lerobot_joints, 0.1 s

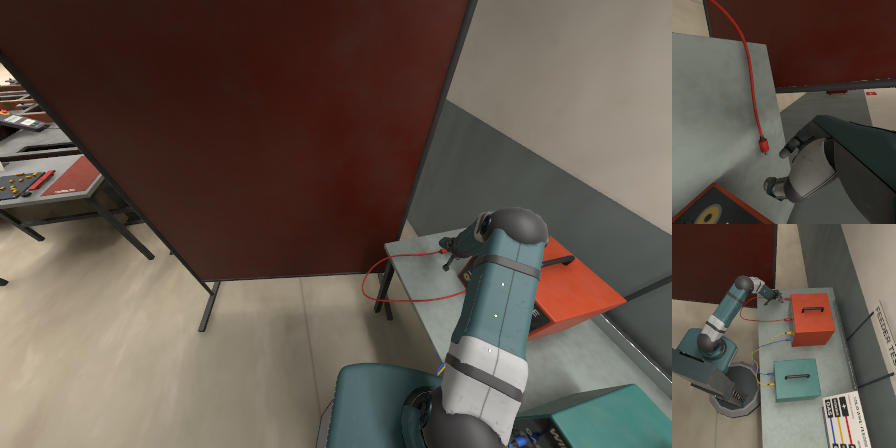R joints 16 58 92 -13 -61, 681 -201 948, 17 -59 -79, 86 48 -18, 20, tips 16 22 124, 15 72 125, 6 44 74. Torso joints 797. Base. Camera 18 188 1749, 67 13 -73, 19 -98 0
{"j1.pos": 16.0, "j2.pos": 57.7, "j3.pos": 92.5, "j4.pos": -13.0, "j5.pos": -60.6, "grip.pos": 21, "thumb_x.pos": 15.7, "thumb_y.pos": 22.3, "thumb_z.pos": 124.0, "index_x.pos": 15.2, "index_y.pos": 71.9, "index_z.pos": 125.3, "middle_x.pos": 6.3, "middle_y.pos": 43.7, "middle_z.pos": 74.1, "t1.pos": 797.1, "forward.pos": 0.0, "left.pos": 0.0, "turn_left.pos": 0.0}

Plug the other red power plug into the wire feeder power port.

{"j1.pos": 13.8, "j2.pos": 64.5, "j3.pos": 83.4, "j4.pos": -16.9, "j5.pos": -54.7, "grip.pos": 21, "thumb_x.pos": 15.5, "thumb_y.pos": 22.3, "thumb_z.pos": 124.0, "index_x.pos": 15.1, "index_y.pos": 71.9, "index_z.pos": 125.3, "middle_x.pos": 6.3, "middle_y.pos": 43.0, "middle_z.pos": 73.9, "t1.pos": 797.0, "forward.pos": -0.1, "left.pos": 0.0, "turn_left.pos": 0.0}
